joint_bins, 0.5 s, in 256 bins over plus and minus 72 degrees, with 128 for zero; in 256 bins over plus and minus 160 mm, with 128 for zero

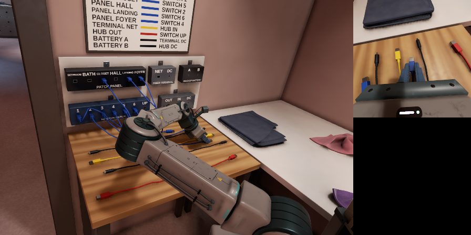R joints 18 76 -79 96 39 48 60, 174 -556 16, -63 -33 -71, -46 89 -1, 14. Torso joints 404. Base. Camera 301 334 555, 2 -89 -45, -99 -8 11

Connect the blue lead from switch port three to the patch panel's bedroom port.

110 116 124 147 125 118 117 0 128 128 128 128
